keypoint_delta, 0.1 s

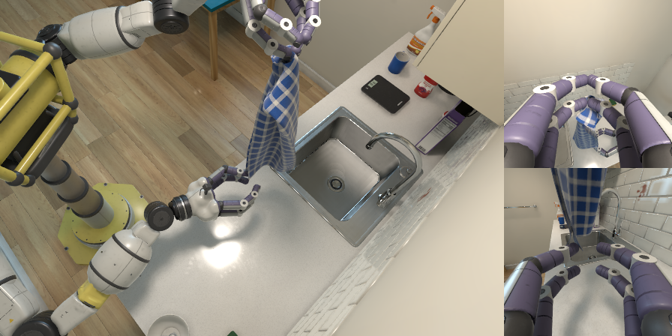R 77 1066 494, 88 17 44, 44 0 -90, 37, tips 30 -31 234, 29 31 235, -29 31 235, -29 -32 234. L 127 458 546, 40 37 -84, -90 0 -43, 0, tips 29 8 234, 29 -10 235, -29 -13 232, -29 11 232. Camera 2160, 7 88 47, 100 -8 0

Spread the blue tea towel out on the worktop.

R499489501500501499500501499t500499500i500500500m500500500r500500500 L500500500500500500500500500t500463478i500554465m500547470r500453470
